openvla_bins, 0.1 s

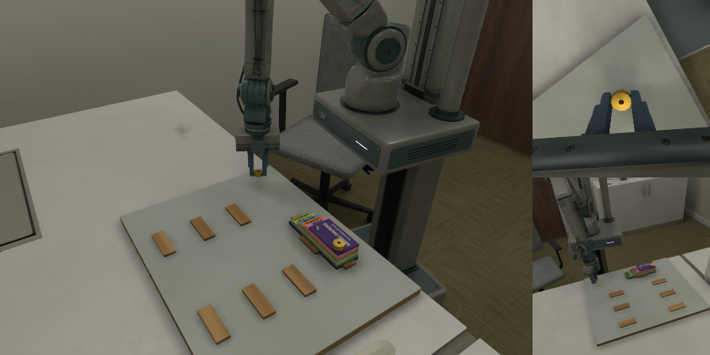R -22 -18 1091, 0 84 55, 100 -2 3, 23. Base. Camera 645, 0 -83 -55

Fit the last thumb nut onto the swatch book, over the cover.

134 131 119 128 95 106 29 128 128 128
